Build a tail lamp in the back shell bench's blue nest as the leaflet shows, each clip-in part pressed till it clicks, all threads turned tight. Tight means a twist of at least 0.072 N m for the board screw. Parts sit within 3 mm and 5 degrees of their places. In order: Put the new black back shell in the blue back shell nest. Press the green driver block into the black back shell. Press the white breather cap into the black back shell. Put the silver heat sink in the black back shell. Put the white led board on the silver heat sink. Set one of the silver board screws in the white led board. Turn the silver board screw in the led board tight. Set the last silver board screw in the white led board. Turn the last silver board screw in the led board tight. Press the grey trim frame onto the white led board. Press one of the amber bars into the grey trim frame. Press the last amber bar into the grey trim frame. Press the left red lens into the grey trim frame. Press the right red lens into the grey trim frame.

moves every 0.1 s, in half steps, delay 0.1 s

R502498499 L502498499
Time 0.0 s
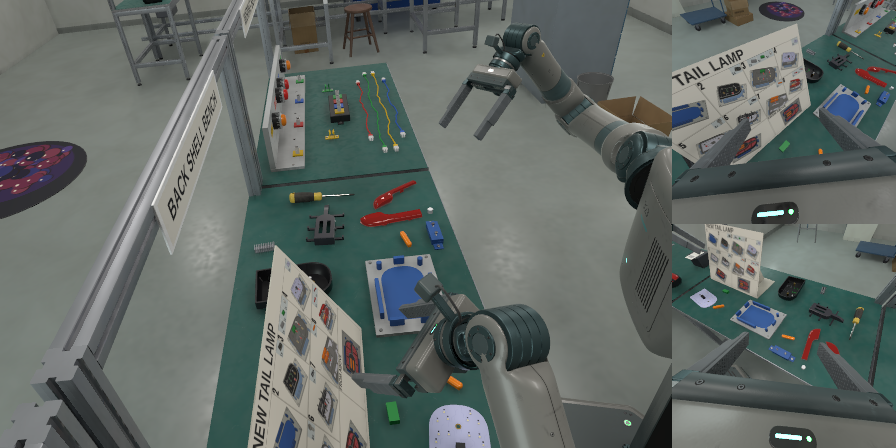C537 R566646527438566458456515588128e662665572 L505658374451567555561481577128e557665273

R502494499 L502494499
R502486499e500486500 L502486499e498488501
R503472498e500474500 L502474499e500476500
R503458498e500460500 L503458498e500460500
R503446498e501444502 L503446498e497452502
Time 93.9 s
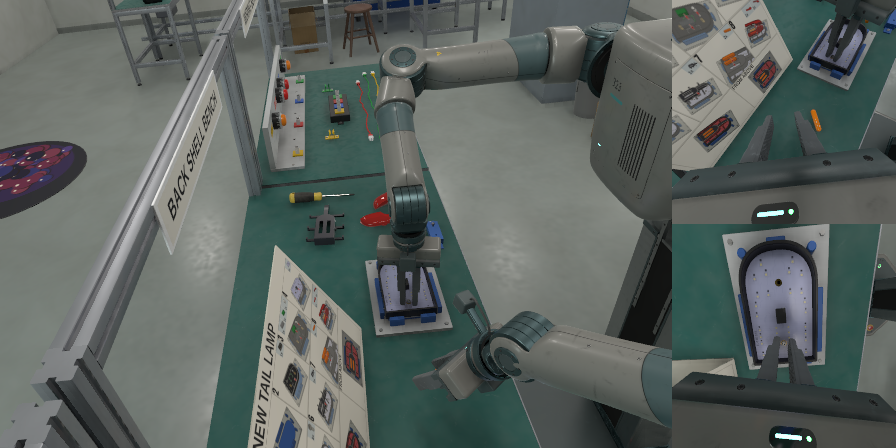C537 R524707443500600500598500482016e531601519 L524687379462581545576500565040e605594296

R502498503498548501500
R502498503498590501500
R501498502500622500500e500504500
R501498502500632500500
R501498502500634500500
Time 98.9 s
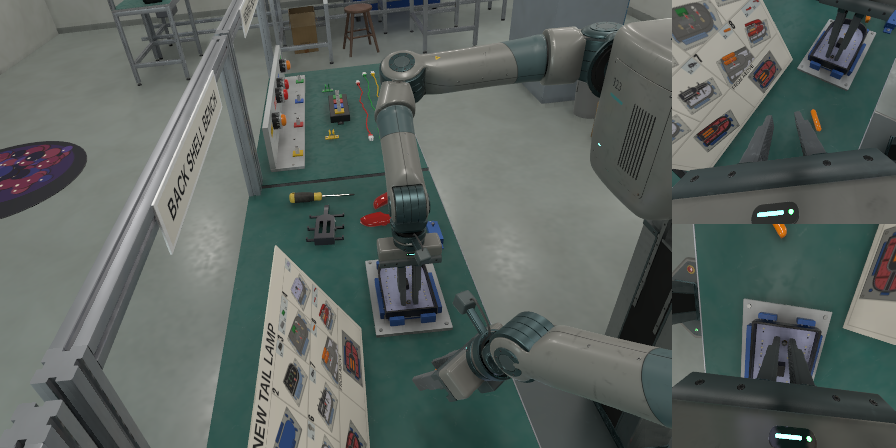C537 R524707443500600500401500485016e532605521 L524687379462581545576500565040e605594296

R501498502500364500500
R504498502500364500500e500494493
R504498502501366502500
R501498502501366502500
R501500502500366500500
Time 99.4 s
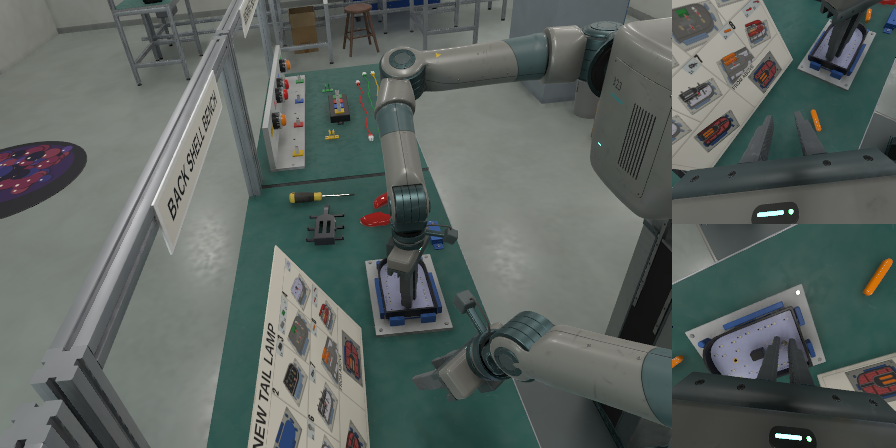C537 R524707443499600500464500407016e532603520 L524686379462581545576500565040e605594296

R501498502500366500500
R502498503500366500500
R502498503501364502500e499492488
R502498503501364502500
R503498500501364502500
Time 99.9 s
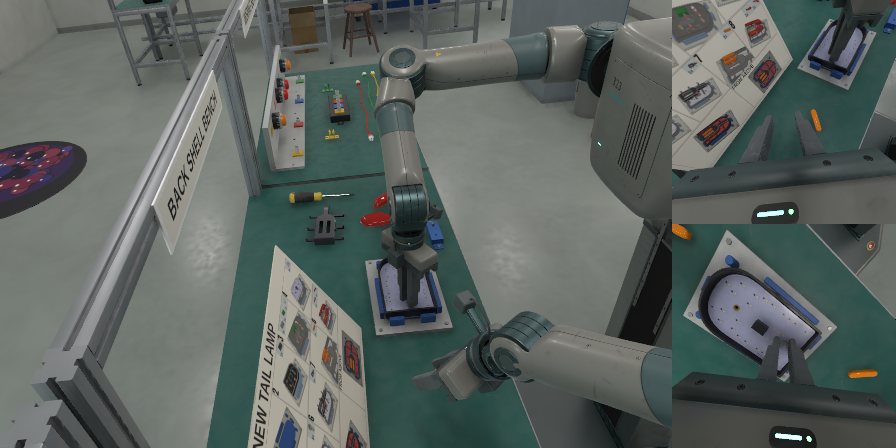C537 R524707443499600500563500422016e532602520 L524687379462581545576500565040e604594296

R503496500500374500500
R501498502500412500500
R501498502500456500500
hold
hold
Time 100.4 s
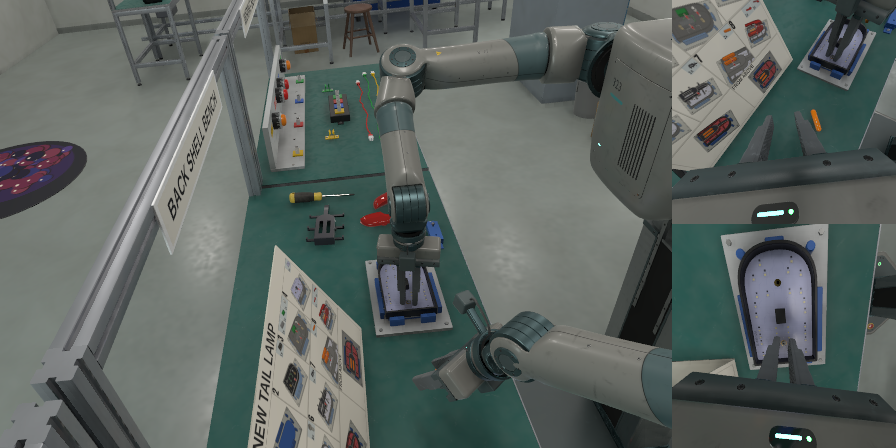C537 R524707443500600500598500481016e531601519 L524687379462581545576500565040e605594296

hold
R501498502500546500484
R502498503500594500500
R502498503500626500500e500502500
R502498503500632500500
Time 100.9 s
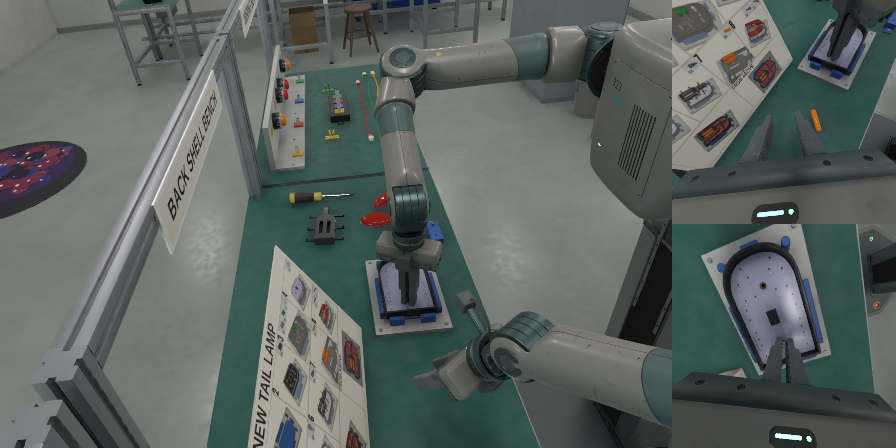C537 R524707443500600500586500449007e531602519 L524687379462581545576500565040e605594296

R501498502500634500500
R501498502498634501500
R501498502498636501500
R502498503498636501500e500504500
R504498502499636498500
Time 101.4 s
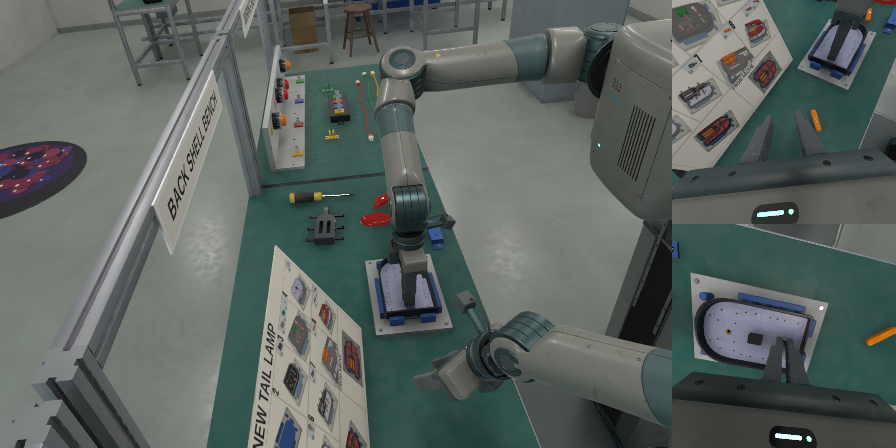C537 R524707443499600500499500400007e532603520 L524687379462581545576500565040e605594296

R504498502497634500500
R503498500497634500500
R501498502498634501500e500506500
R501498502498636501500
R501498502500636500500
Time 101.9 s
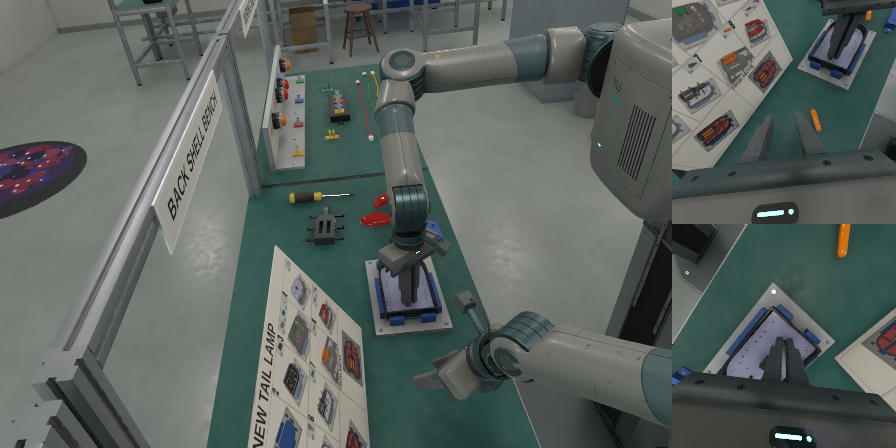C537 R524707443499600500413500451007e532604520 L524687379462581545576500565040e605594296

R503498500498634501500
R501498502498634501500
R501498502498634501500e501508504
R501498502498636501500
R501498502498636501500
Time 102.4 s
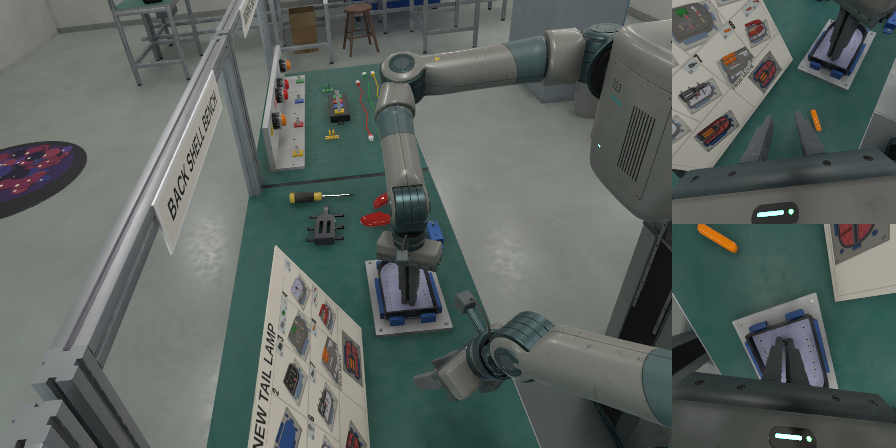C537 R524707443500600500414500551007e532606521 L524687379462581545576500565040e605595296

R501498502498636501500
R500498503498634501500e501512502
R500498503498634501500
R500496503498634501500
R500498503498636501500e501512502
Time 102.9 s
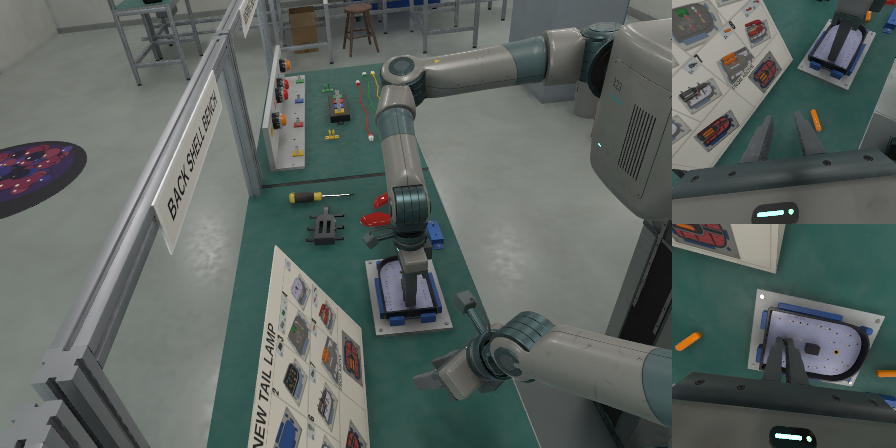C537 R524707443499600500501500600007e532608522 L524687379462581545576500565040e605594296

R500498503498636501500
R501498504500636500500
R501498504499634498500e501514502
R501498502498626501500
R501498502498588501500
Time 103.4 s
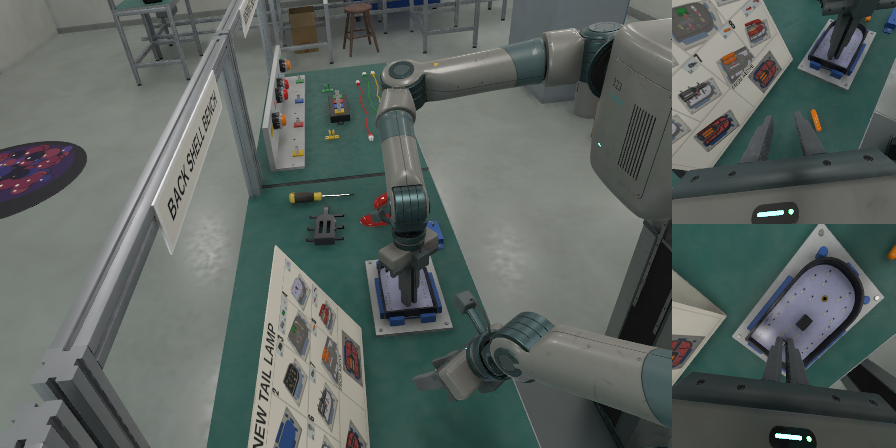C537 R524707443500600500587500549007e532611523 L524687379462581545576500565040e605594296

R502498503500544500500
R502498503500514500500
hold
hold
R502498503500452500510
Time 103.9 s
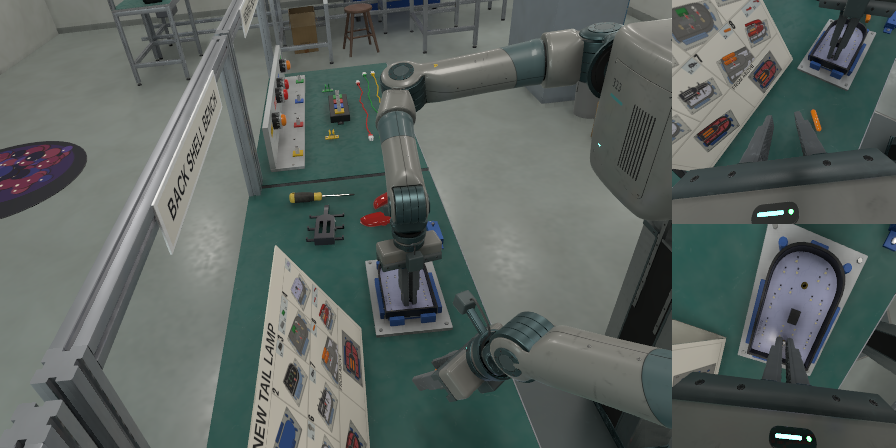C537 R524707443500600500598500522007e532612523 L524687379462581545576500565040e605594296

R502498503500406500509
R501496502500374500500
R501498502501368502500e498482490
R503498500501366502500
R503498500500366500500
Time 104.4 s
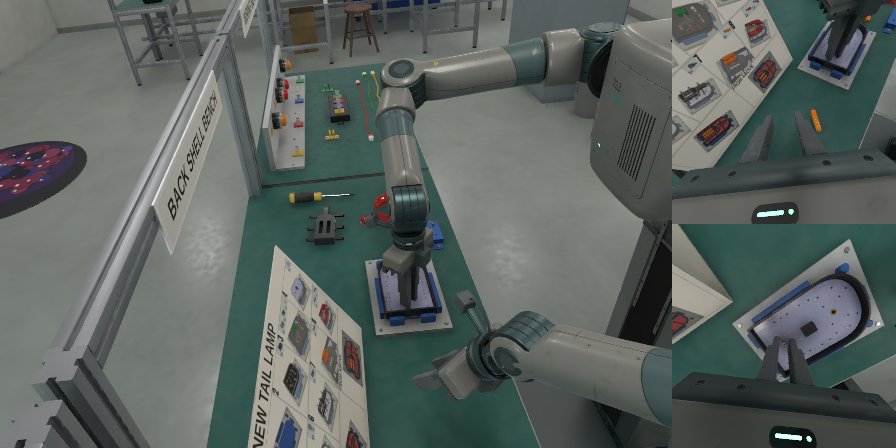C537 R524707443499600500555500583016e532610523 L524687380462581545576500565040e605594296

R504498502500364500500
R501498504500364500500
R501498502500366500500e499488496
R501498502500366500500
R503498500500366500500
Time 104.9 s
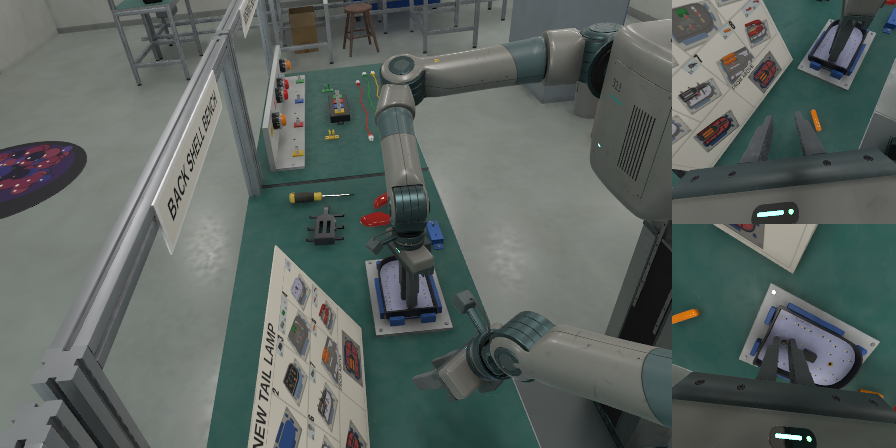C537 R524707443500600500455500590016e532608522 L524686380462581545576500565040e605594296

R502498503500364500500
R501498502500364500500
R501498502500366500500e499490496
R501498502500366500500
R501498502501366502500
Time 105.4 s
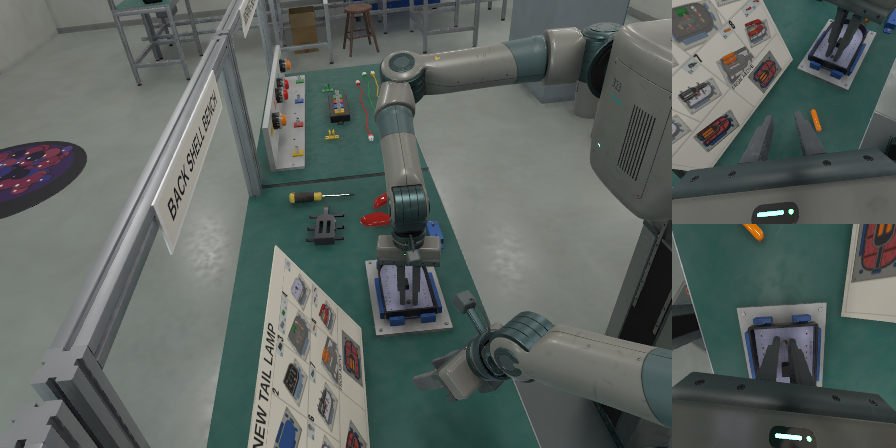C537 R524707443500600500400500506016e532606521 L524687379462581545576500565040e605594296

R502498503501364502500
R504498502500364500500e500490493
R502498503500366500500
R501498502500366500500
R503498500500366500500
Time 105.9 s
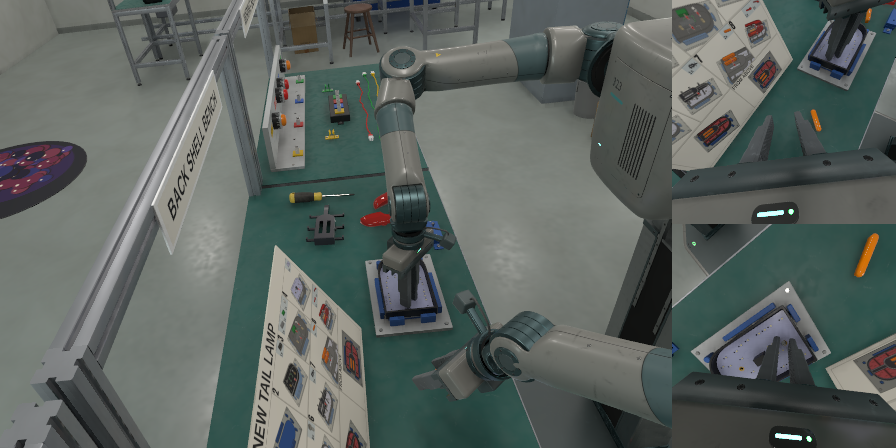C537 R524707443499600500445499416016e532603520 L524687379462581545576500565040e605594296

R503498500501372502500
R501498502501412502500
R502498503500456500500
hold
R502498503500498500500
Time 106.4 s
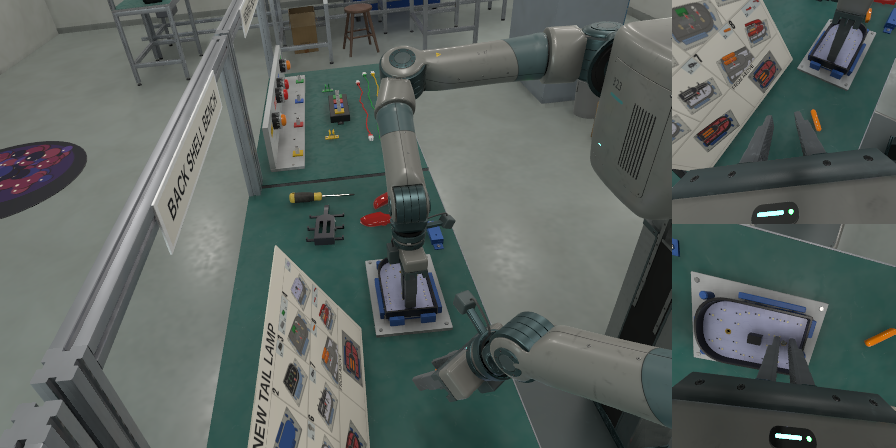C537 R524707443499600500512500401016e532603520 L524687379462581545576500565040e604594296

hold
R503498500500500500484
hold
hold
hold
R501498502500508500500
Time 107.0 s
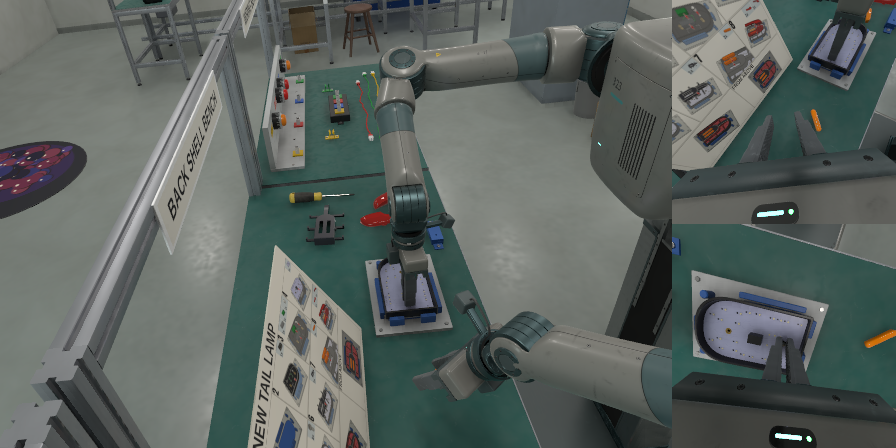C537 R524707443500600500513500401007e532603520 L524687379462581545576500565040e604594296

R502498503500546500500
R502498503500590500500e500502500
R502498503500622500500
R501498502500632500500
R501498502500634500500
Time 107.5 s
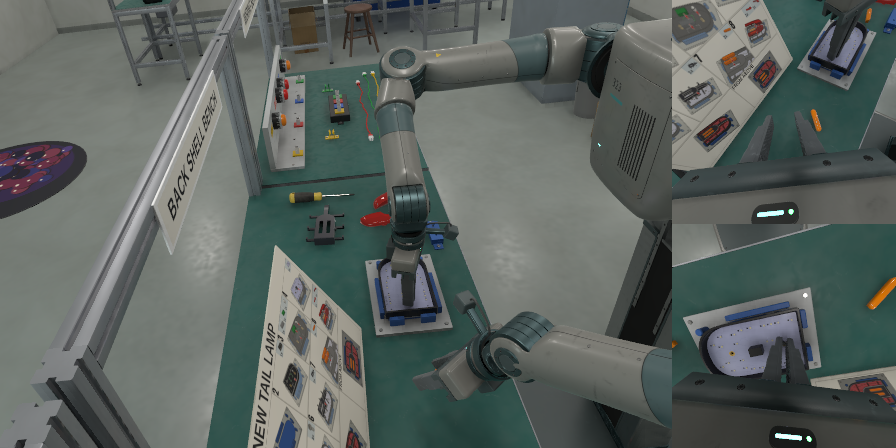C537 R524707443499600500459500409007e532603520 L524687379462581545576500565040e605594296

R501498502498634501500e500508500
R501498502498634501500
R501498502498636501500
R501498502498636501500
R501498502498636501500e501508504
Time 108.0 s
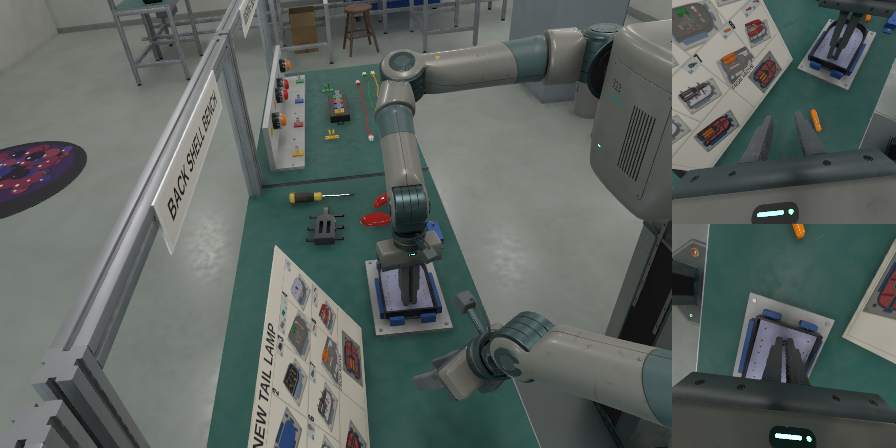C537 R524707443500600500400500490007e532605520 L524687379462581545576500565040e605595296

R501498502498634501500
R501498502498634501500
R501498502498634501500e501512502
R501498502498636501500
R502498503498636501500e501510502
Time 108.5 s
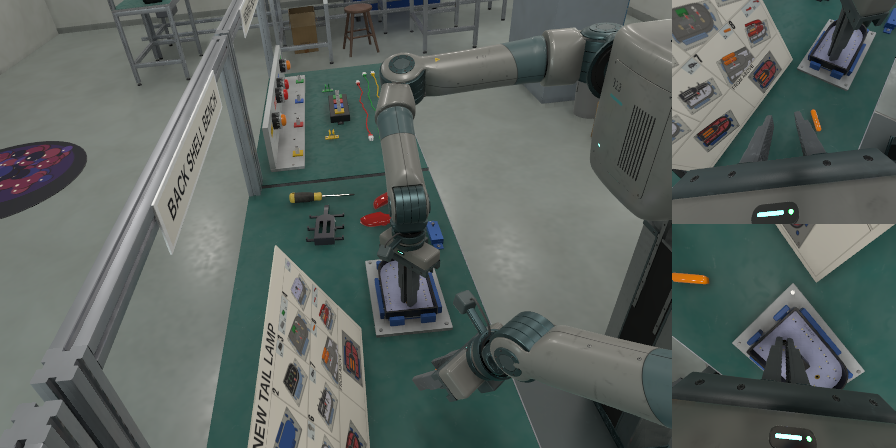C537 R524707443499600500442500581007e532607521 L524686379462581545576500565040e605594296

R502498503500634500500
R501498502499634498500
R503498500497634500500e501512504
R501498502498636501500
R501498502498636501500
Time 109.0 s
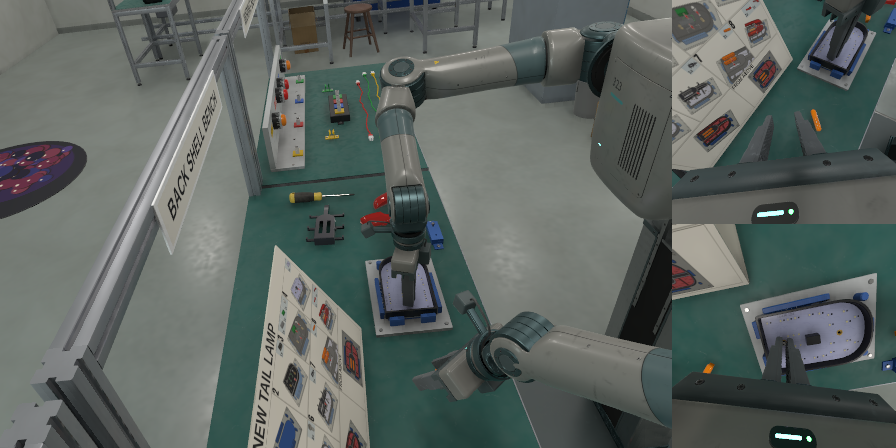C537 R524707443500600500541500591008e532609522 L524687379462581545576500565040e605594296

R502498503500636500500
R504498502500628500500e502512499
R503498500500588500500
R501498502500546500500
hold
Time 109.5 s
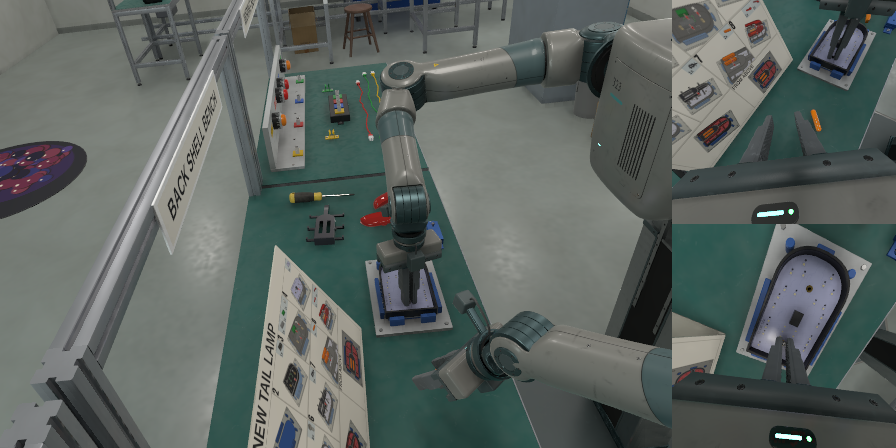C537 R524707443499600500597500526008e532612523 L524687379462581545576500565040e605594296

R501498502
hold
R501498502498500501510
hold
hold
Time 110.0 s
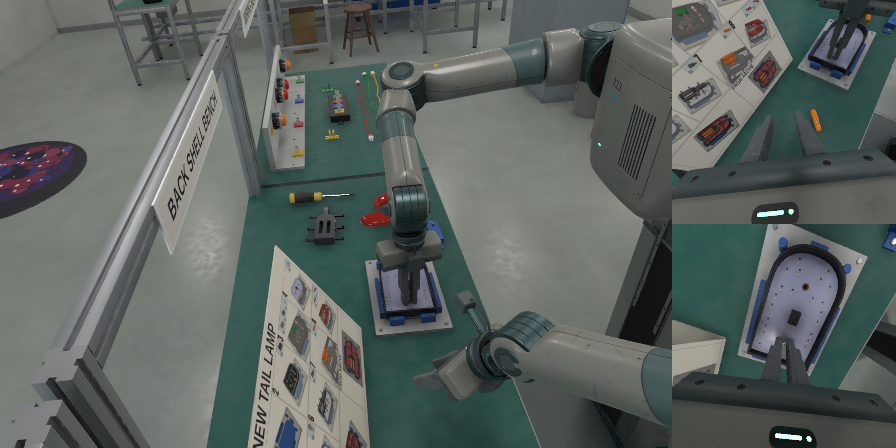C537 R524707443499600500598501522018e532612523 L524687379462581545576500565040e605594296

R504498502500500500500
hold
hold
R501498502
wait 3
R505462511500492500500
R510430525500480500500
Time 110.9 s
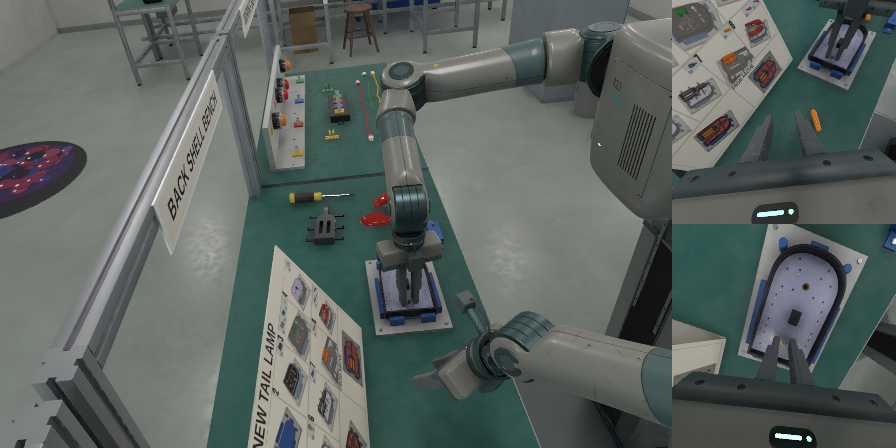C537 R524707443499600500597501522017e532612523 L524687379462581545576500565040e605594296

R519424555500450500500
R531444586500424500503
R539462607500406500500e514456600
R540470613502398499507e521462603
R539472612502396499500e527464601
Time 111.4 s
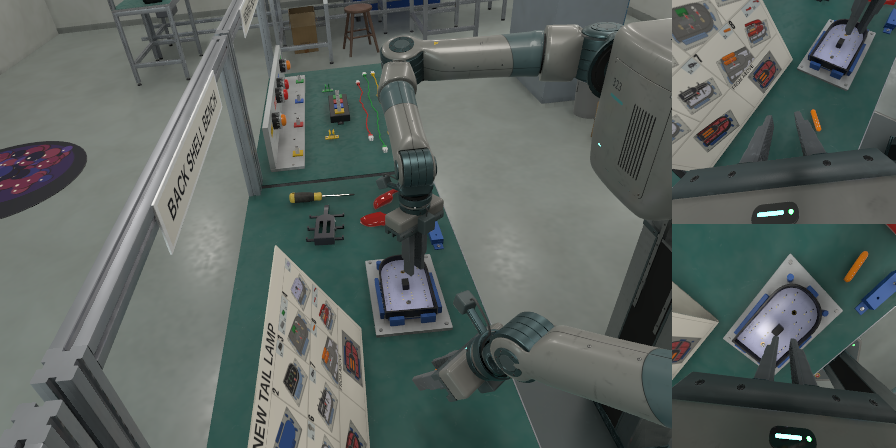C537 R529694458499600499575501566025e534602538 L524687380462581545576500565040e605594296

R539474612502396499500
R539482612502398499500
R540488613502398499500
R540502613502398499500e550488602
R539510614502396499500e554492599
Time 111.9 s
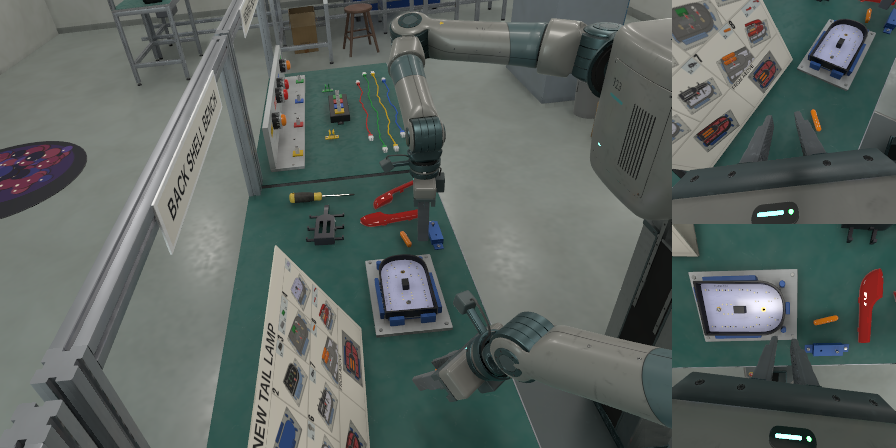C537 R538690483499600500505500600024e542596562 L524687379462581545576500565040e605594296

R539516614503396500500e559490598
R540518613502396499500e566496598
R540520613500396500500e574496595
R539520607500402500500
R530520577500428500500
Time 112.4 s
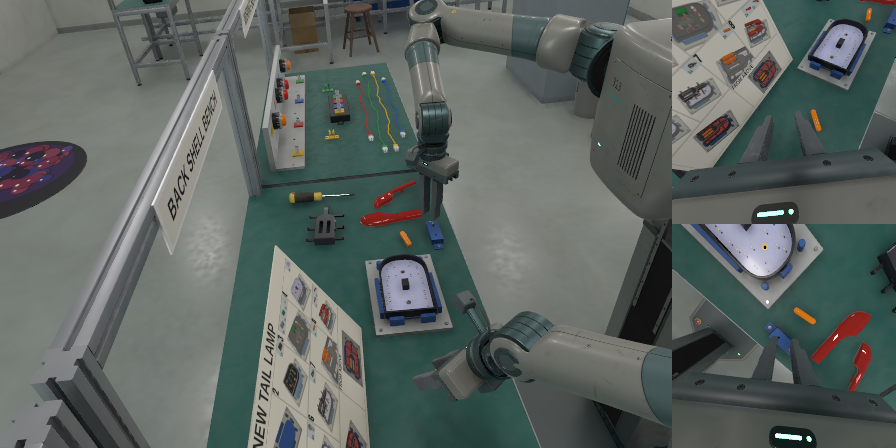C537 R547694509499600499431500573024e557594584 L524687380462581545576500565040e605594296

R517520545502460499500
R507514517502484499500
hold
hold
hold
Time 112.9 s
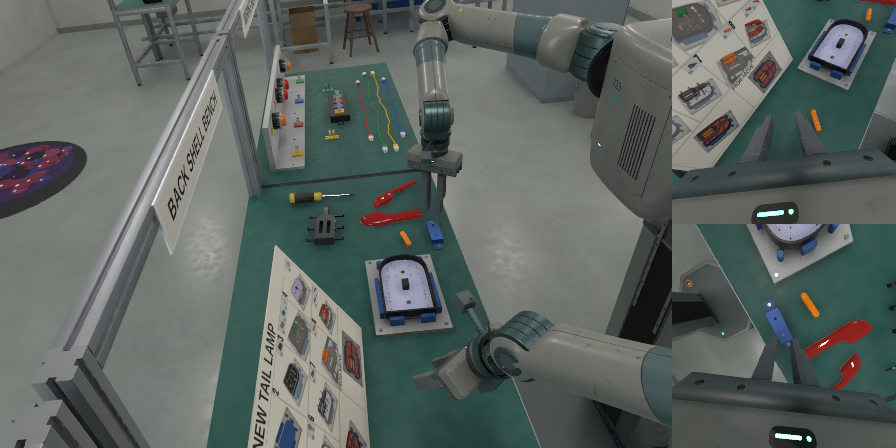C537 R549697516500600500415500553024e565595593 L524687380462581545576500565040e605594296

hold
hold
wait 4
R502498499
hold
hold
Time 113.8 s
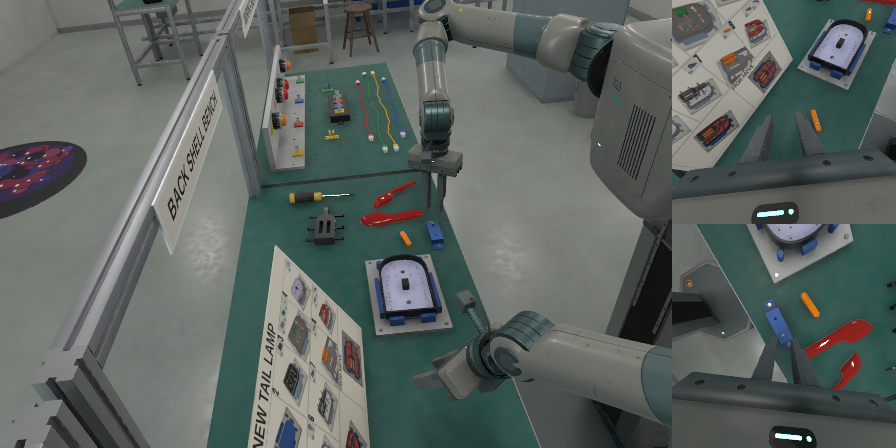C537 R550697516500600500415500553024e564595593 L524687380462581545576500565040e605594296

hold
R503520500
R503540500
R503552500
R500548500e485526486
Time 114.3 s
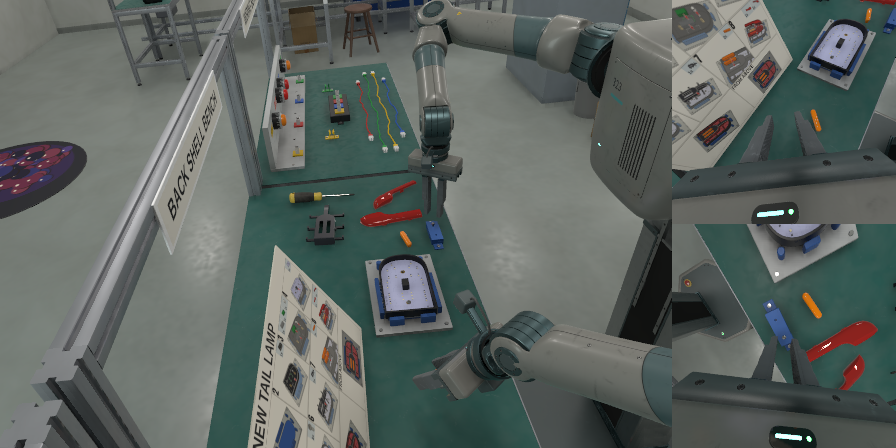C537 R550701516500600500415500553024e564597592 L524687380462581545576500565040e605594296

R503542500501500502500
R503534500
R503520500
R501508502
hold
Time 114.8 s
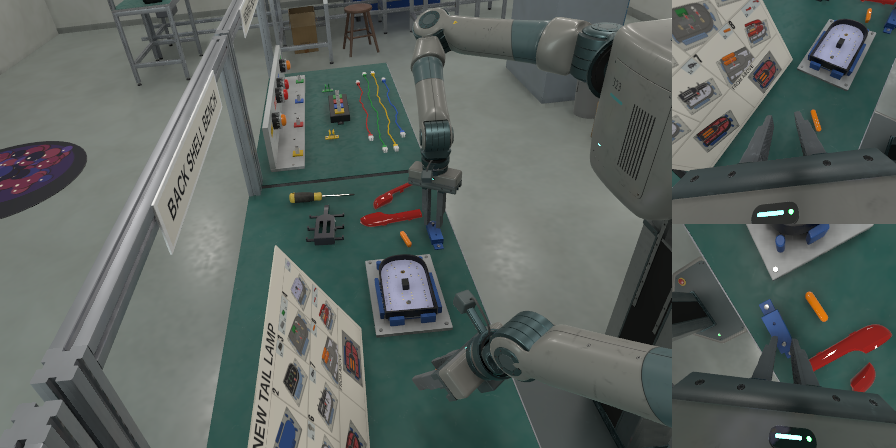C537 R550710516500600500415499553024e562602590 L524687380462581545576500565040e605594296

R503500500500500500476
hold
hold
R501498502
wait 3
R499464496500496500500
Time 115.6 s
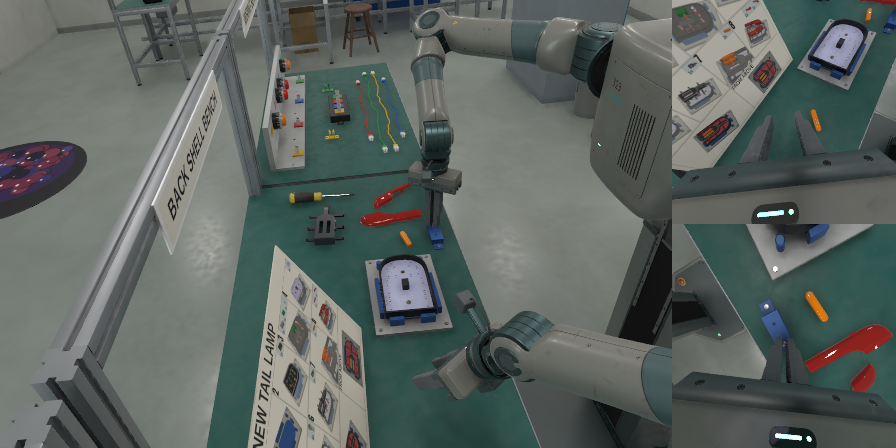C537 R550710516500600500415499553008e562602590 L524687380462581545576500565040e605594296

R494432485500488500500
R479420456500464500500e470444465
R462430424500440500500e443442430
R446446399500420500500e427452402
R438460387500412500500e424462385
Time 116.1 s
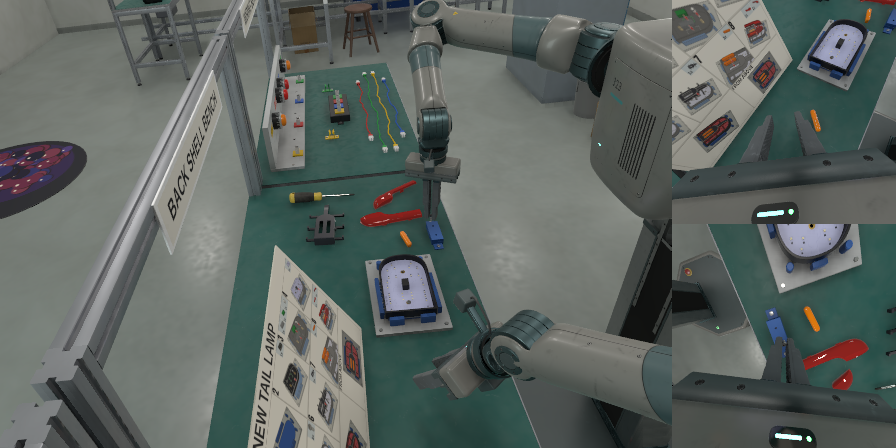C537 R546698509499600500407499536008e557594585 L524686380462581545576500565040e605594296

R436474381500408500500e428472380
R438486380500406500500
R438498380498406501500
R438512384498410501500
R449532406498424501500
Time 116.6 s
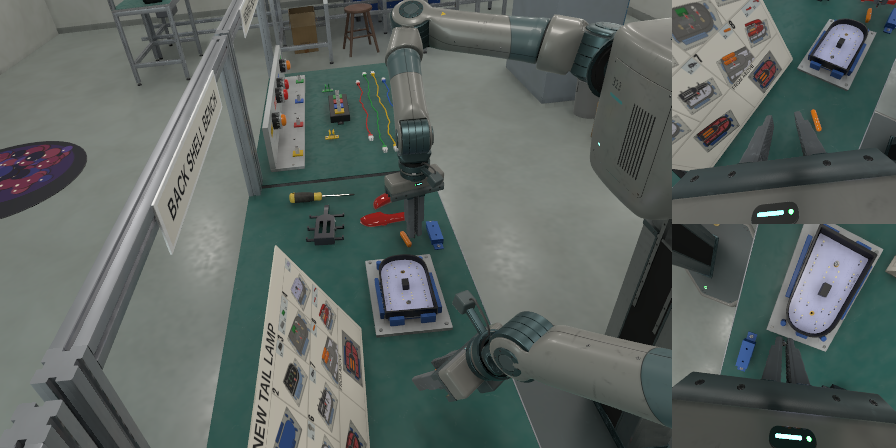C537 R531693483500600501406500466008e541588559 L524687379462581545576500565040e605594296

R463548430498444501500
R479552463498468501500
R491542487
R500524500498496501500
hold
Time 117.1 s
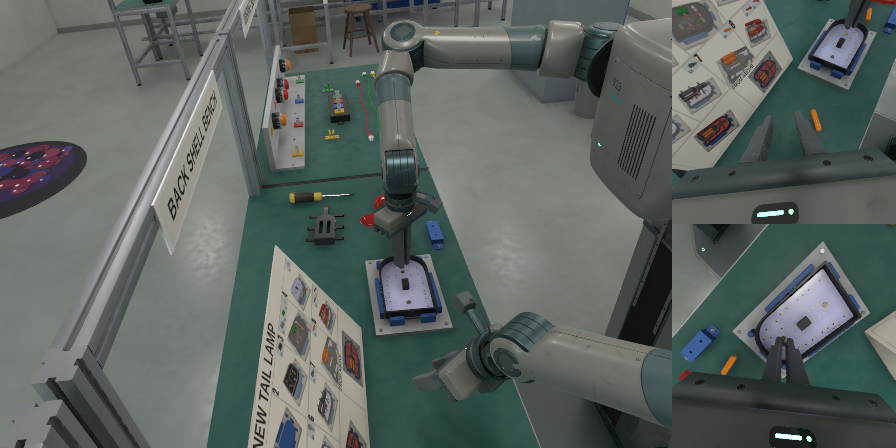C537 R523702468500600501426500433008e535596543 L524687379462581545576500565040e605594296

hold
hold
R501500502
hold
hold
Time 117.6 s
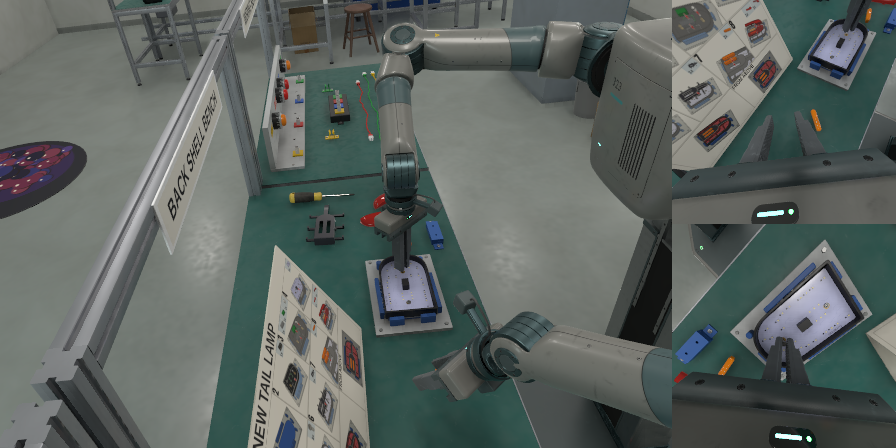C537 R523703468500600500426500432008e535597543 L524687379462581545576500565040e605594296

hold
hold
hold
R502498503
Re499494496
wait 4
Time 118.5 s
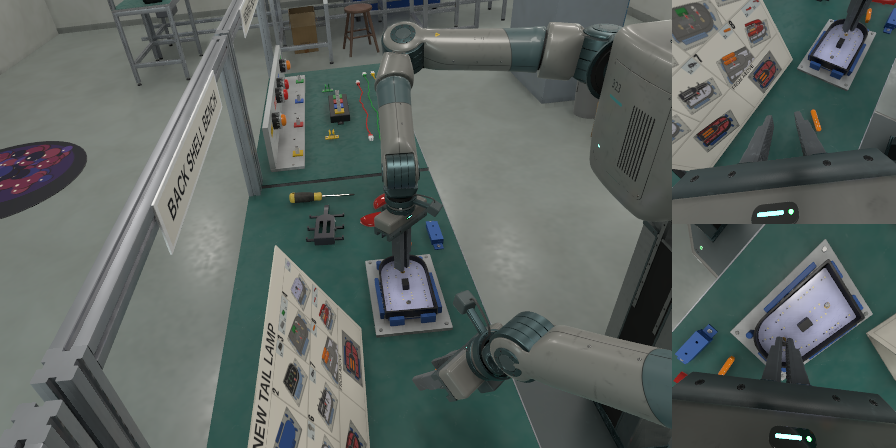C537 R523703469500600500426500432008e535596543 L524687379462581545576500565040e605595296

R504500502
R504502502
R506502501
R504500502
R504502502
R502506503
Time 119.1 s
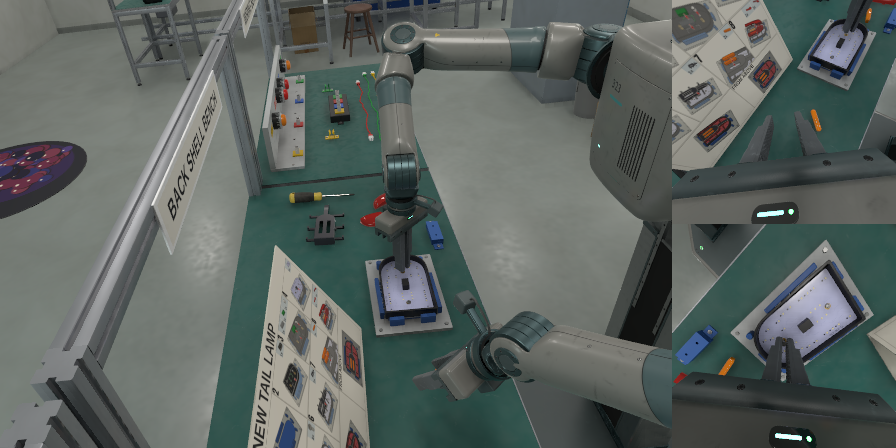C537 R523704468500600500426500432008e535596543 L524687379462581545576500565040e605595296

R502508503
R501508502
hold
R501502502
hold
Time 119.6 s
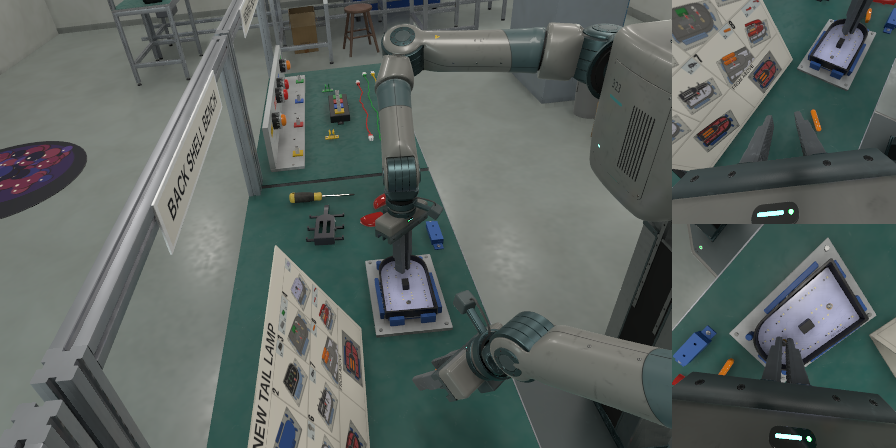C537 R523705469500600500426500432008e535598543 L524687379462581545576500565040e605595296

hold
R502502503
R504506502
R503508500
R503508500
R501504502
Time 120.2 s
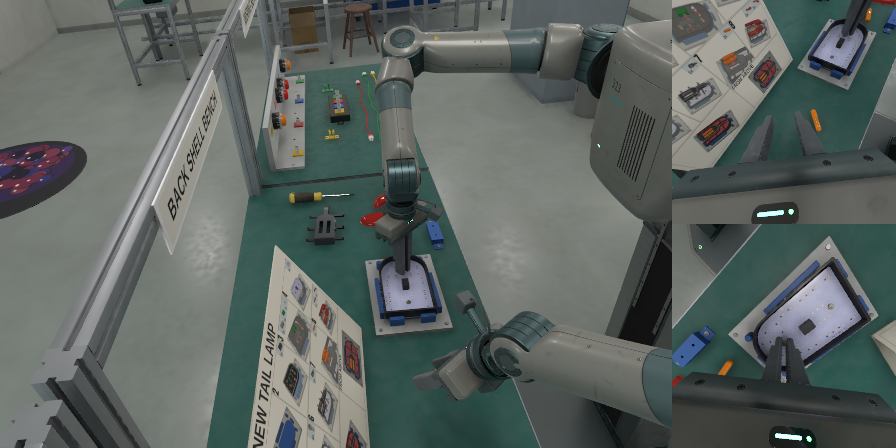C537 R523707469500600500426500432008e535598543 L524687379462581545576500565040e605595296

R501500502500508500500
R501500502500546500500
R501500502500588500500
R501500502500618500500
R501500502500630500500e500510500
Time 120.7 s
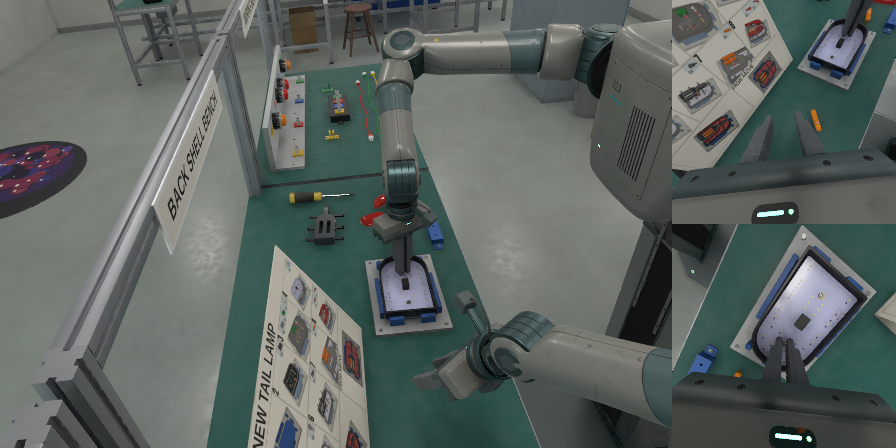C537 R523707469500600500408500460008e535600543 L524687379462581545576500565040e605595296

R501500502500634500500
R501500502500634500500
R501500502498632501500
R501500502498632501500
R501500502500632500500e501516502
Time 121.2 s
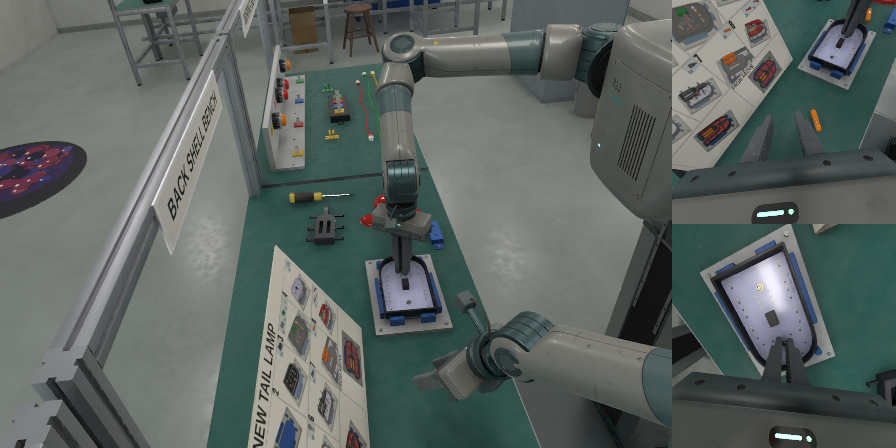C537 R523707469500600500419500558008e535602544 L524687379462581545576500565040e605594296

R501500502500634500500
R501500502501634502500
R502498503500632503500e501514502
R502498503498632501500
R502498503498632501500
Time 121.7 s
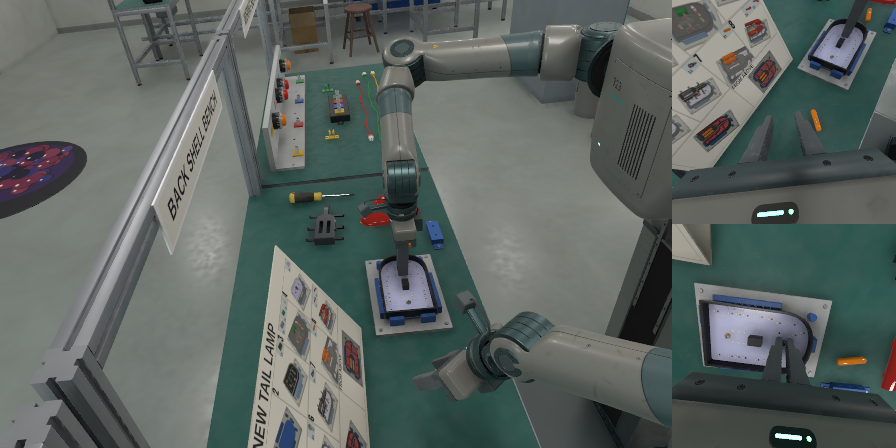C537 R523707469500600500508500600008e536606545 L524687379462581545576500565040e605594296

R501498502500634500500e502518503
R503498500500632500500
R503498500500632500500
R501498502498624501500e502516503
R502498503498588501500
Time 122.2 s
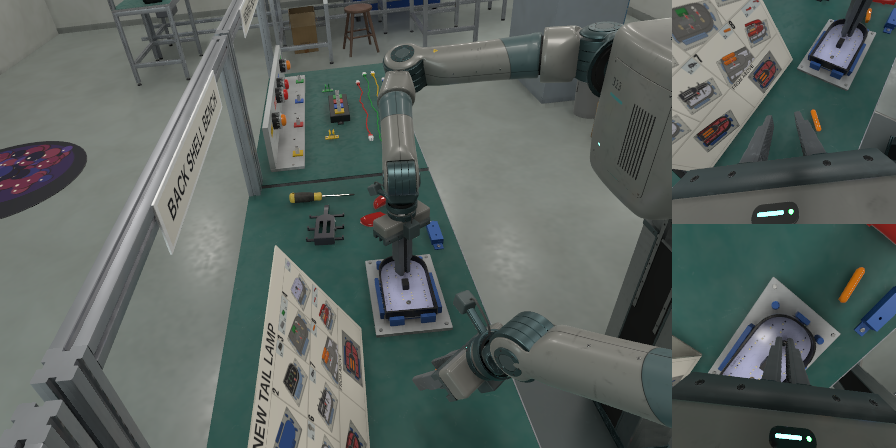C537 R523707469500600501590500544008e537610547 L524687379462581545576500565040e605594296

hold
hold
R501498502500502500500
hold
hold
R501498502500454500510
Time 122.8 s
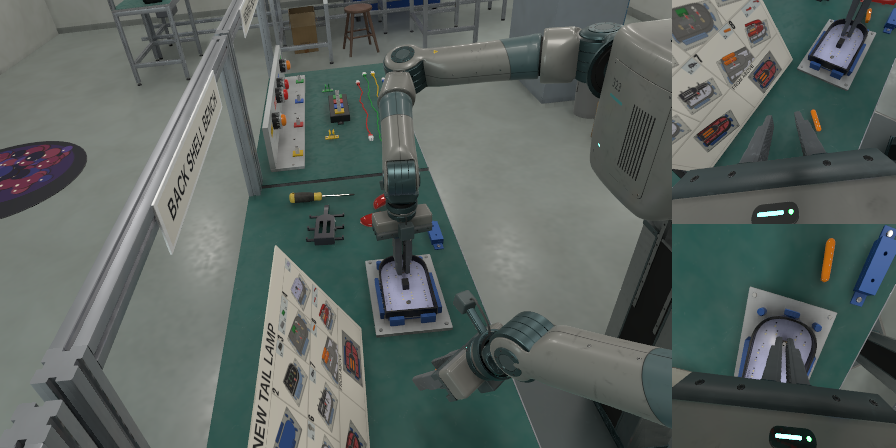C537 R523707469500600500598500517008e537611547 L524687379462581545576500565040e605594296

R501498502500408500508
R501498502500376500500e496484491
R503498500500368500500
R504498502500366500500
R504498502500366500500e497486492
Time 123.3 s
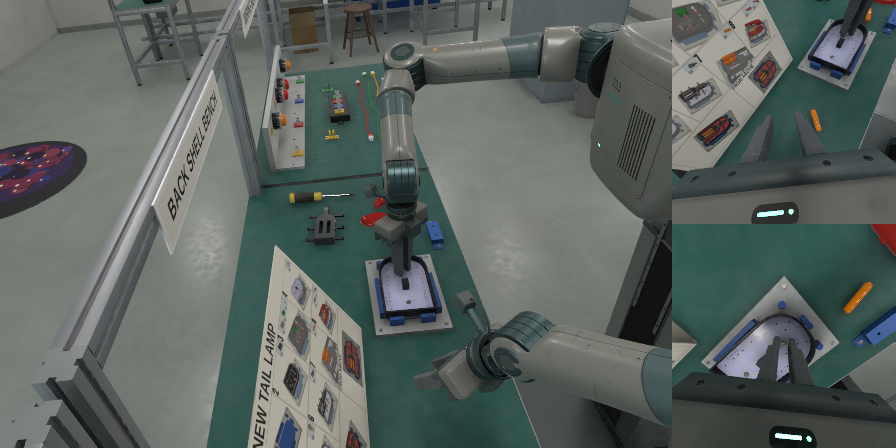C537 R523707469500600500568500573016e536608547 L524687379462581545576500565040e605594296

R501498502500366500500
R501498502500366500500e495482486
R501498502500366500500
R502498503500364500500
R502496503500364500500e498486494
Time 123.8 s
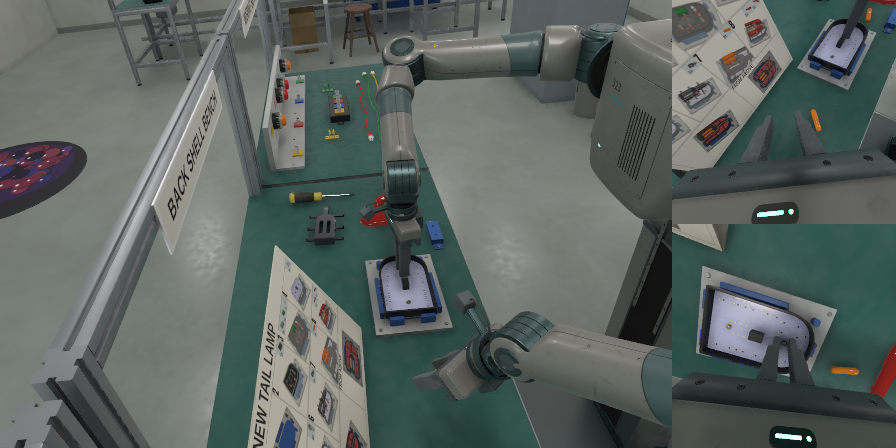C537 R523707469500600500471499596016e536605545 L524687379462581545576500565040e605595296

R504498502500366500500
R503498500500366500500
R501500502500366500500e496486488
R501498502502366499500
R501498502502366499500
